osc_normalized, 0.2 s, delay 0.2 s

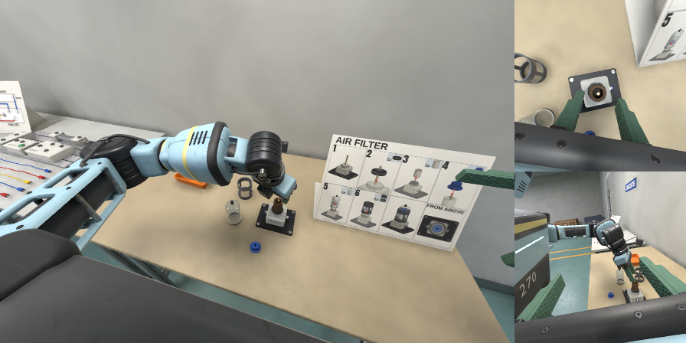R 342 -231 1226, 6 100 -7, 99 -5 9, 110. L 482 50 1010, 34 -15 -93, -42 -91 0, 46. Base. Head 15 42. Camera 142 22 1408, 71 20 -67, 26 -96 0

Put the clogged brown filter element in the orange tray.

[0.000, 0.000, 0.000, 0.000, 0.000, 0.000, -1.00, 0.010, -0.002, -0.143, -0.010, -0.011, 0.010, 0.16, 0.000, 0.000, 0.000, 0.000, 0.000]
